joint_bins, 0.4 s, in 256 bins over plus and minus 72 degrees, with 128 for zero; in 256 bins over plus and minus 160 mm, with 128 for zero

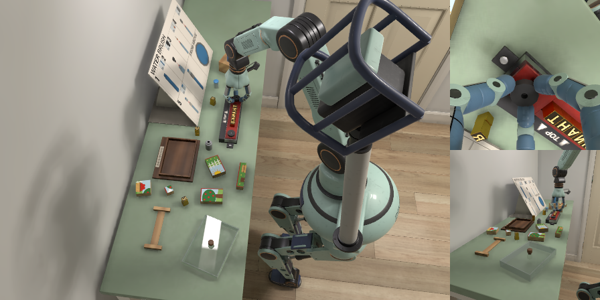R joints 32 20 108 8 44 -152, 373 -247 46, 0 0 -100, -41 91 0, 23, tips 0 -20 147, 16 9 146, -18 11 147. Torso joints 187. Base. Camera 90 792 1243, 17 -54 -82, -95 -30 0

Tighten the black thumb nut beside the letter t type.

128 128 128 128 128 219 14 128 130 128 125 126 127 130 126 127 128 128 128 128
